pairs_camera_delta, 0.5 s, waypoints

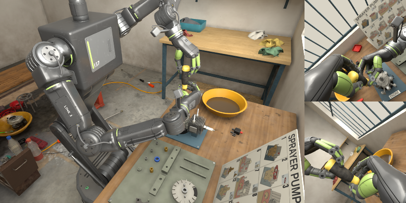R 137 -66 814, -19 -58 79, 98 -13 14, 16, tips 14 31 123, 23 62 125, 0 61 125, -10 43 56, -22 42 51. L 133 -118 777, 2 80 60, -84 -31 44, 21, tips 19 -29 124, 23 -65 125, 4 -65 125, -12 -60 122, -28 -61 109. Base. Camera 1476, -2 -80 -60

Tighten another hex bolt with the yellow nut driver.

R: position x=+1 y=-1 z=+3 rotation rx=+0.2 ry=+10.3 rz=+8.0 grip=-16 thumb thumb_x=+5 thumb_y=+37 thumb_z=-18 index index_x=-2 index_y=-21 index_z=-9 middle middle_x=+5 middle_y=-20 middle_z=-10 ring ring_x=+0 ring_y=+0 ring_z=+0 little little_x=+0 little_y=+0 little_z=+0 | L: position x=-2 y=+1 z=-1 rotation rx=+0.1 ry=+10.5 rz=+8.3 grip=-15 thumb thumb_x=-2 thumb_y=-37 thumb_z=-17 index index_x=-3 index_y=+25 index_z=-10 middle middle_x=+0 middle_y=+13 middle_z=-5 ring ring_x=+0 ring_y=-1 ring_z=+0 little little_x=+1 little_y=+0 little_z=-1 | base forward=+0 left=+0 turn_left=+0.0
